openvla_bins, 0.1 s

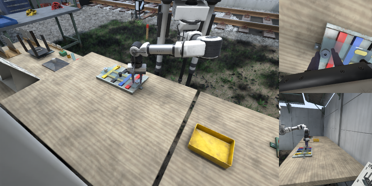R -16 -78 893, 0 72 70, -100 -4 4, 37. Base. Camera 615, 0 -72 -70

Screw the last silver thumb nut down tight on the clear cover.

128 128 128 128 129 129 0 128 128 128
